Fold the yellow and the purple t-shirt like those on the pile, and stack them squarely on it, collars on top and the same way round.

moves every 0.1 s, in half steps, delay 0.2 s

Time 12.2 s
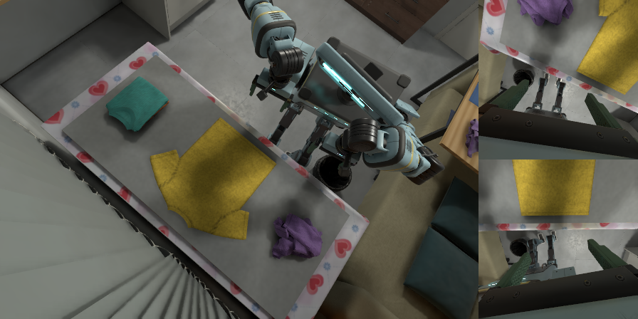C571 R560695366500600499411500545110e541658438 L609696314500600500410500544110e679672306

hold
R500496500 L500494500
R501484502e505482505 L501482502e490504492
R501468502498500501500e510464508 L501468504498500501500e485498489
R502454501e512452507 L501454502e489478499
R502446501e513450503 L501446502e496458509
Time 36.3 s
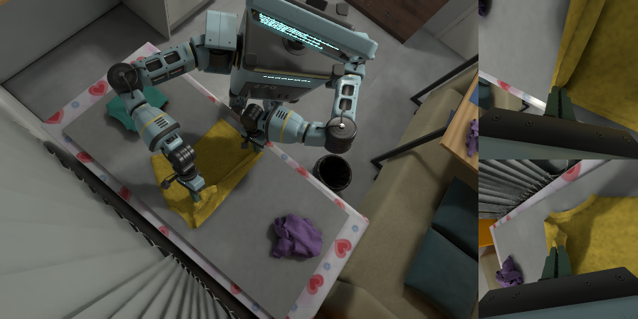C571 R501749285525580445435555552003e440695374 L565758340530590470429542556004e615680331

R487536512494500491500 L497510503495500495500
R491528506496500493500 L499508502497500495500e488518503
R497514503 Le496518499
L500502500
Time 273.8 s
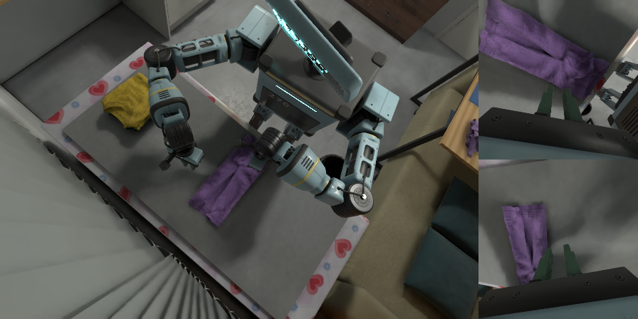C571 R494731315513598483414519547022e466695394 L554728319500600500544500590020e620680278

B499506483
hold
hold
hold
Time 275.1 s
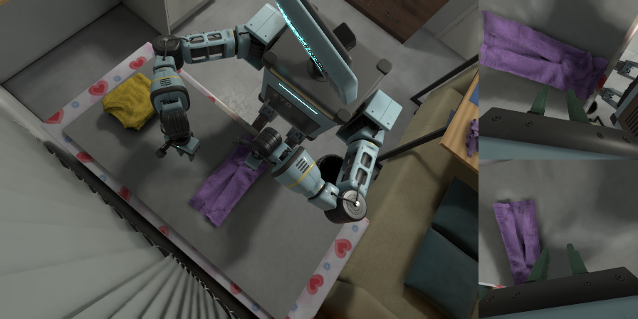C571 R492731322512598482413519545034e472695405 L553728317499600501552499585034e615681272

R504506476497464503500 L504506453
R504506476499466502500 L501506454502502501500
R506506474499466502500 L496506453503504503500
R505508472497466503500 L494508454505504503500
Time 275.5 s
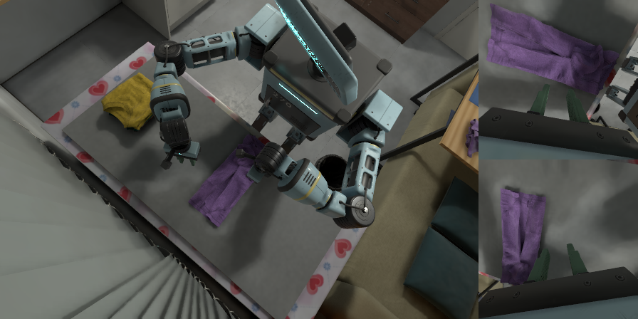C571 R493732316515598484404518520034e474696399 L554729307498600504554498584034e623683269

R505508472497466503500 L490508455
R505510472499466502500 L485508456502502501500
R505510472499466502500 L481510457503502503500
R505510470497466503500 L477512458503504503500e498504501
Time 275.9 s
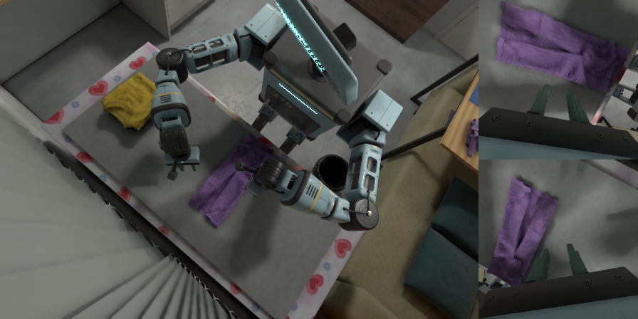C571 R494733311516598486401516495034e477697393 L553731298497600507556496583034e627686267

R505510470497466503500 L473512459502504501500
R504512468497468503500 L470512462502502501500
R504518468498468501500 L467518461503502503500
R506522466498470501500e524498465 L462524458503502503500
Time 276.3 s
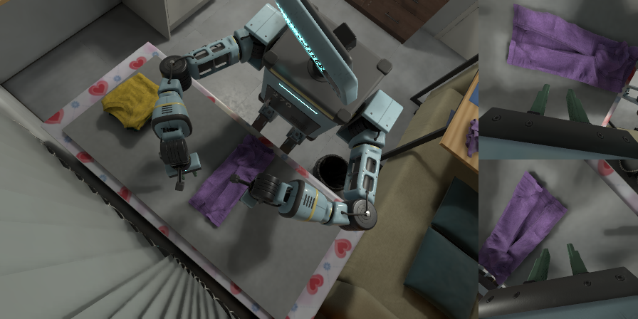C571 R495735304518598489406514470034e480697385 L548733289495599510558495581034e626687268

R507526463499470502500 L460532457503502503500
R506530461497470503500 L457536455502504501500
R507536463497472503500 L454542452502504501500
R505538462497472503500 L448546451503502503500
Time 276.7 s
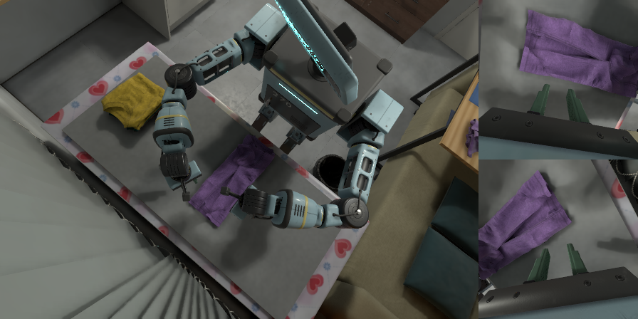C571 R496740297519598492415512449034e486697377 L541738280494599512560494580034e621690269

R504538460499472502500 L447546454503502503500
R506538459499472502500 L445546456503502503500
R506532467499476502500 L453540463
R502524477499484502500 L464530472501502502500
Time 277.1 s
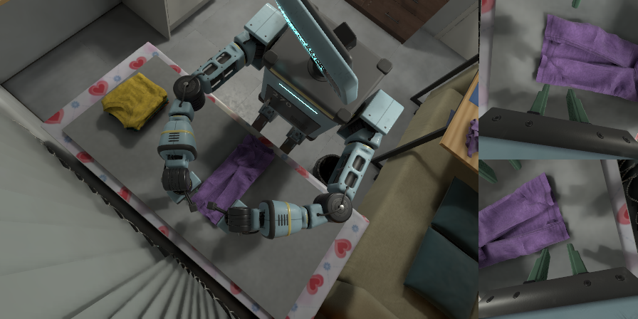C571 R497748288518598495428510431034e494699368 L530748270493599515562492578034e610695275

R501512487498492501500 L480514487
hold
hold
hold
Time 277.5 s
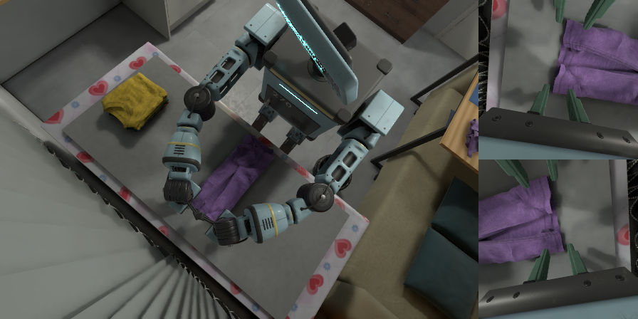C571 R498753283518598496437508422034e502700361 L523754264492598517563492577034e599698283

R500506500 L499506498
R500512500 L500514500
R500520500 L500522500500498500500
R502526499 L502524499
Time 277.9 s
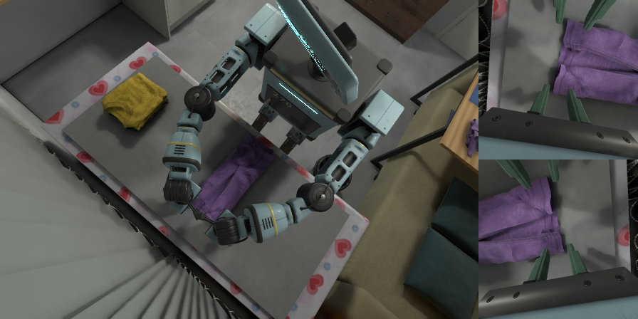C571 R498754283518598496437508422034e502700361 L523755264492598516563492577034e599698283

R502530501 L502528499
R502528501 L502528499
R502522499 L502522499
R502516499 L500516500
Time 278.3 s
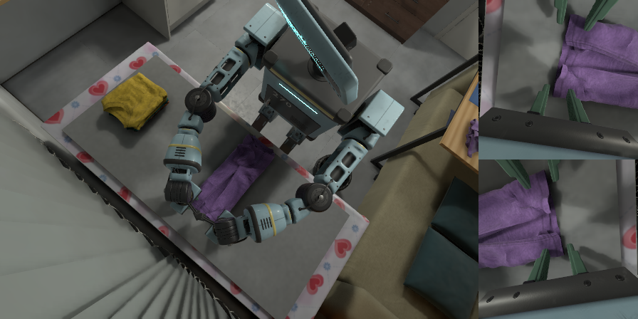C571 R498759283518598496437508423034e503703361 L523760264492598516562492578034e599701283

L499508498
R500502500
hold
hold
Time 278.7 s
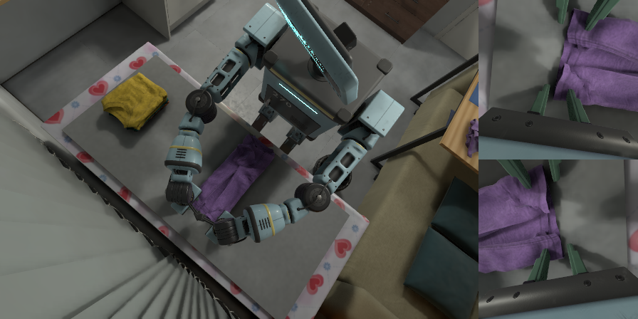C571 R498762283518598496437508423034e503704361 L523764263492598516562492578034e599703283

R500502500 L500502500
R500504500 L501504502
R502506499 L501506502
R502506499 L500506500
L498506501
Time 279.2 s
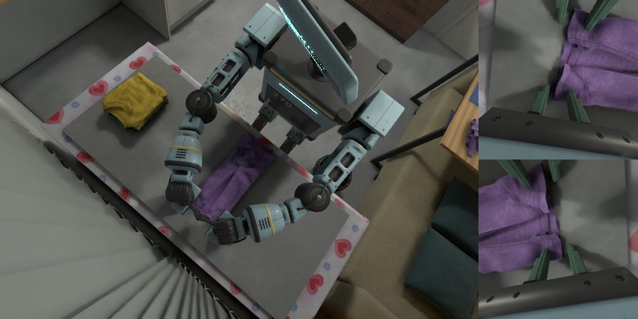C571 R498763283518598496437508422034e503705361 L523764264492598516562492578034e599703283

R500504500 L498506501
R500504500 L500508500
hold
hold
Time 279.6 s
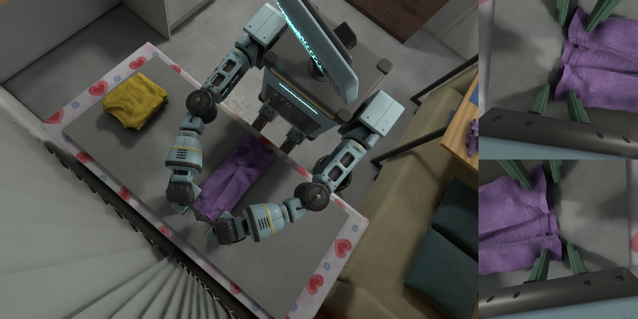C571 R498763283518598496437508422034e503705360 L523765264492598516562492578034e598703284

hold
R500506500500500500466 L501506502500500500466
R503504503 L503506503
R505504505 L503506505
R503504503 L503506503
R503506503500500500500 L503508503
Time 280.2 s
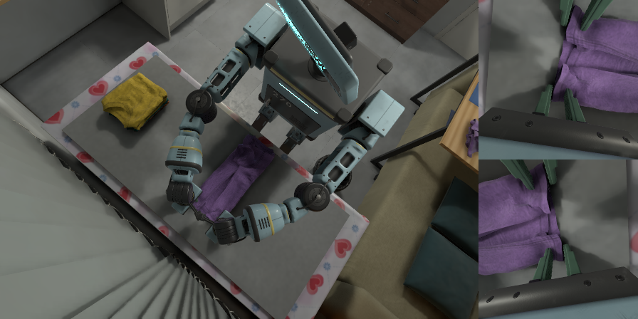C571 R499763283518598496437508422015e503705361 L523765264492598517562492578017e599704284

R503506505 L503508505
R506506507 L506506507
R506506507 L506506507
R503504505 L505506505
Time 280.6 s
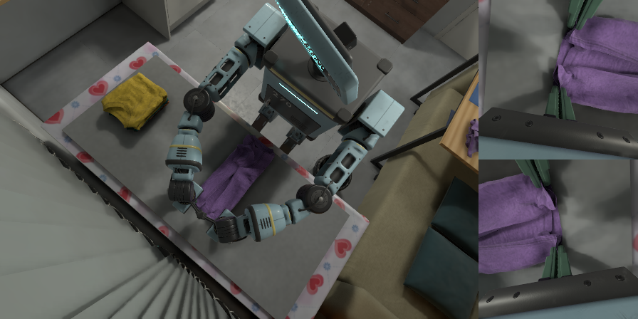C571 R499763284518598495437507422002e501706363 L524765265491598516562493578003e601704282

hold
hold
hold
R503494503501500502500 L503494503499500498500
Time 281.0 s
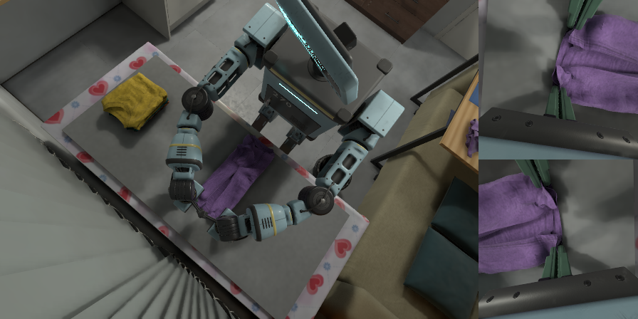C571 R500763285518598495437507422002e500706364 L525765266491598516562493578003e602704281

R503480505 L505480505498500499500
R504462507499500502500 L508462506496500501500
R507452511497500503500 L511450510497500503500
R510448514495500503500 L512446513497502503500
R512448515495500503500 L513448517495500503500
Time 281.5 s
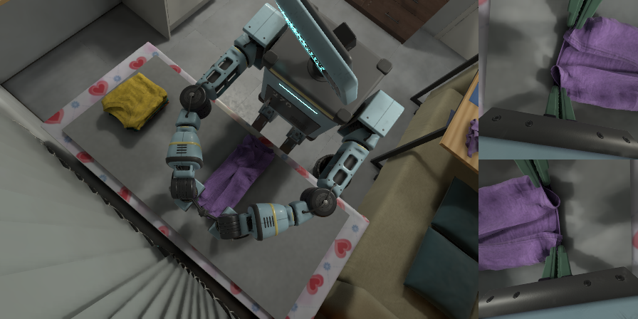C571 R501759286516599495437506422002e497705365 L526761267491599514562494578003e604702279

R513450519495500503500 L516450521495500505500
R516452523495500505500 L518452522495500505500
R519454524495500505500 L521456526495500503500e530476482
R524456527495500503500e475480525 L522458527495500503500
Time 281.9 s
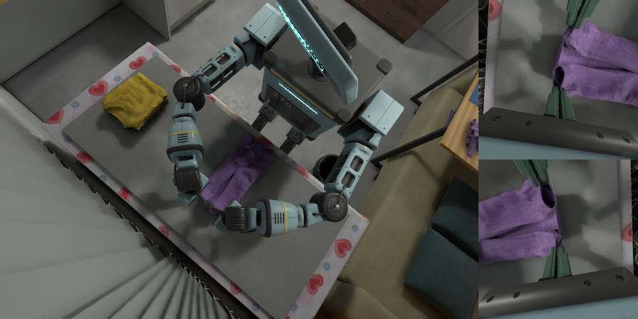C571 R503748289513599491437501422002e491701371 L528749270488599511562499578003e611698274

R525460531495498503500 L524460529495500503500
R525462531493498506500 L525462533495500505500
R527468532493500504500 L527466534495500505500
R527468534495500503500 L529470534495500503500
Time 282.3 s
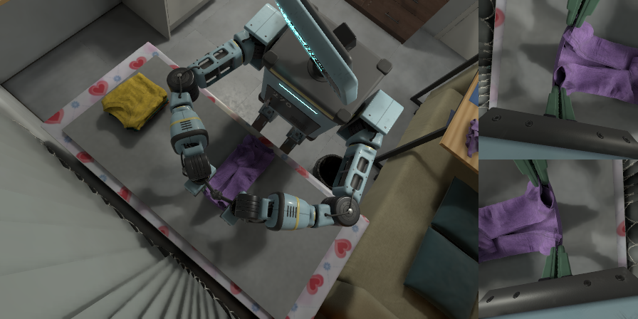C571 R508738295509599486438495422002e486697376 L533740276485599506562505578003e618693271

R528470536495500503500 L530470536495500503500
R528474536495500505500 L528474538495502503500
R525482533497500503500 L525480533495502503500
R518488522499500502500 L519488524497500503500
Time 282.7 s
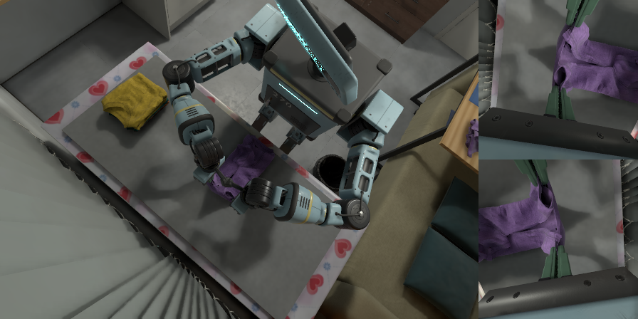C571 R514731302506598482438489422002e482696382 L539733283481598502562510578003e624691268

R509494512498500501500 L509496512
L503500503
L500500500
hold
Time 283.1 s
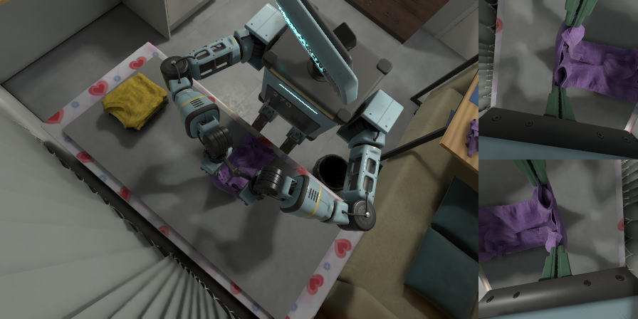C571 R518728308504598479438486423002e481695384 L543729289479598499562514577003e627689267

hold
B499500500
B491500500
B476500500
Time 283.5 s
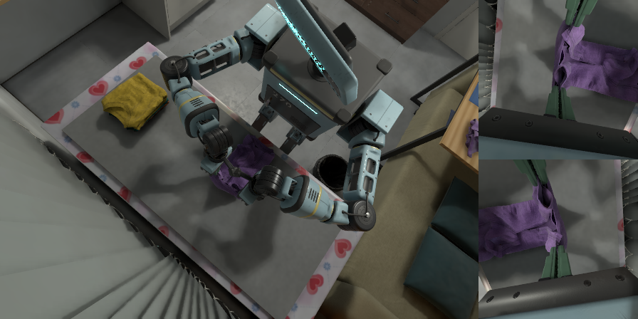C571 R518728308504598479438486423002e481695384 L543729289479598500562514577003e627689267

B461500500
B451500500
B448500500
B454500500
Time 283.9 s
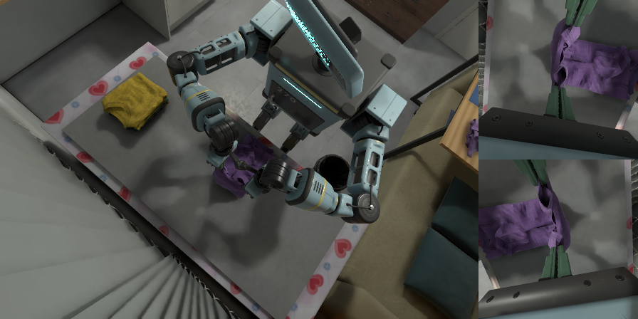C571 R525728316505598480438487423002e486695391 L550730297479598500562513577003e632690274

B466500500
B483500500
hold
hold
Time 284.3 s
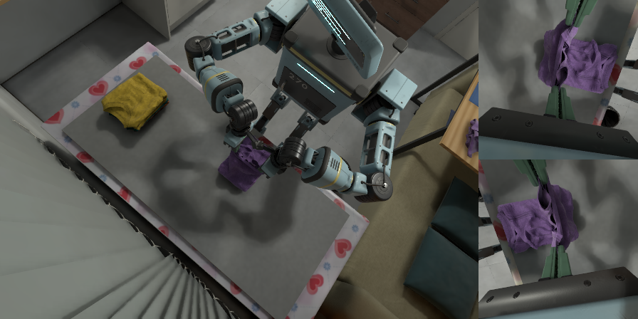C571 R537728331504598479438486423002e499695407 L562729312479598499562514577003e645689289

hold
hold
hold
hold
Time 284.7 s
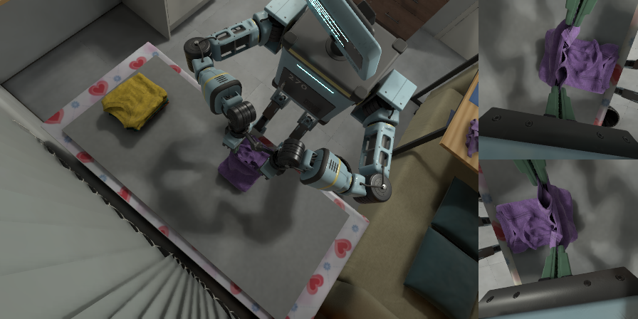C571 R536728330504598480438487423002e499695407 L561730311479598500562513577003e645690290

hold
hold
hold
hold
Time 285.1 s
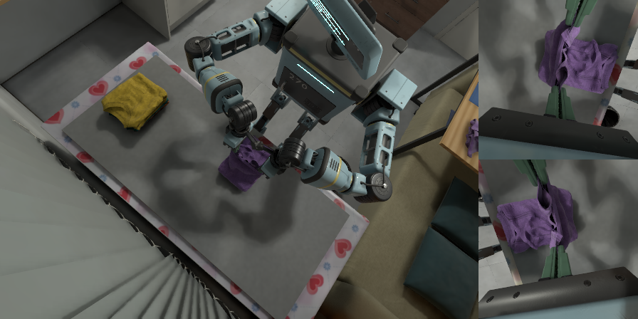C571 R536728330504598479438486423002e499695407 L561729311479598500562514577003e645689290

hold
R506502507498500501500 L506502507499500502500
R512506515497500503500 L512506515497500503500
R519510526493500506500 L521510526493500506500
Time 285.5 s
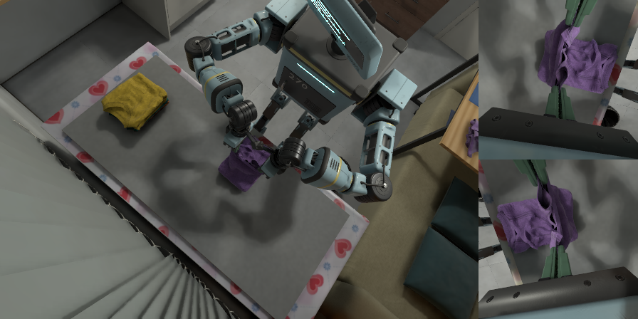C571 R537728331504598479438486423002e499695407 L562729312479598499562514577003e645689290

R525514531491500506500 L526514530491500506500
R525518533491500506500 L527518532493500506500
R525520531491500506500 L525522531493500506500
R525524531493500506500 L524524529493500506500
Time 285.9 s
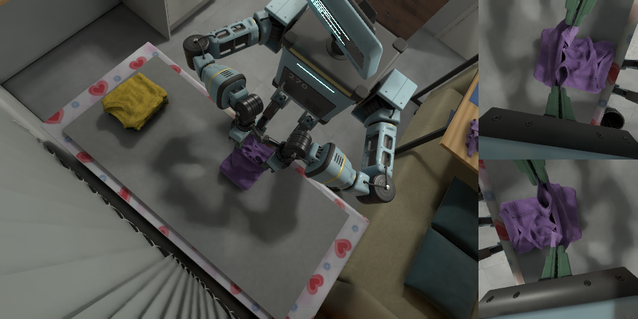C571 R541731336500597474439480424002e497696410 L566732317475597495561520576003e649691289

R524526529493500506500 L524524529493500506500
R522528527493500506500 L524528527493500506500
R522528527493500506500 L521530526491500506500
R521532526493500506500 L519532526491500506500
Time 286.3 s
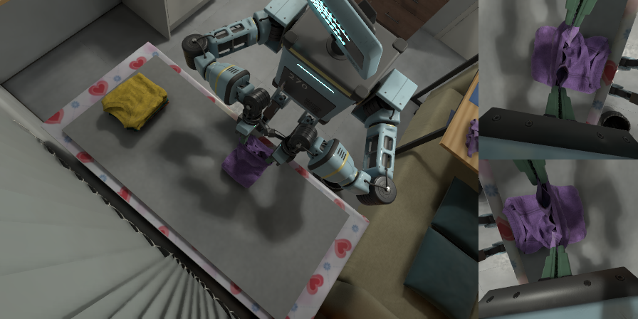C571 R546736343496595469440473425002e496699413 L571737324470595490560527575003e652693288

R519532524491500506500 L519534526493500506500
R518536522491500506500 L518536522493500504500
R518536520491500506500 L518536520493500506500e501516502
R516538521493500506500 L516538521493500506500
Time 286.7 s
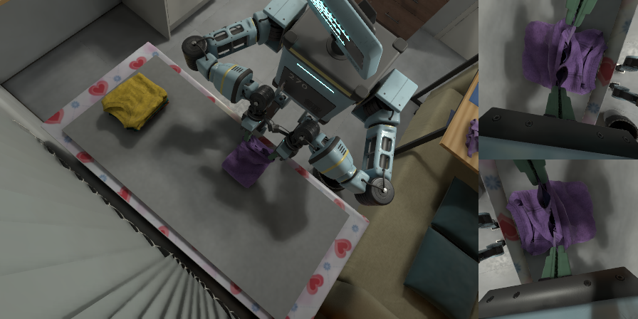C571 R551743348491593463441466427002e496704415 L576744329466593484559534573003e653698288

R513538519493500506500 L515538519493500506500
R512532513495500503500 L512532513493500504500
R508524508495500503500 L506524509495500503500
R503512505 L503512505
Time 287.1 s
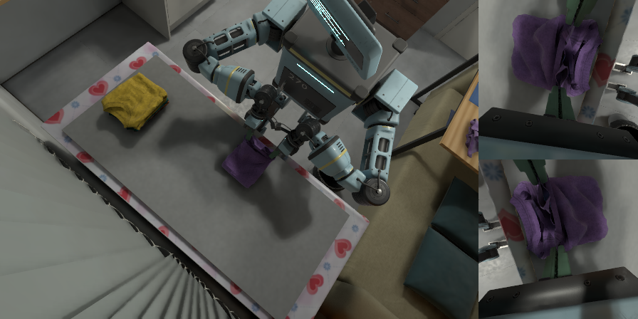C571 R554751352488590459443460429002e497709416 L579752333462590479557540572003e653702289

hold
hold
hold
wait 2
R499500498
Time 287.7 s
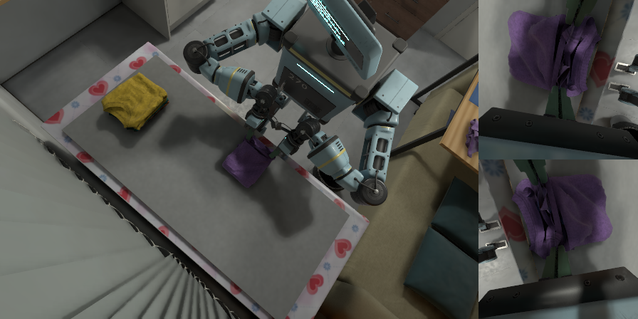C571 R555753353487589457443458430002e497711417 L580754334461590478557542571003e653704289

hold
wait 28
R501500502500500500522 L501500502500500500521
R503500503 L502500501
R503498505e499492498 L503500503
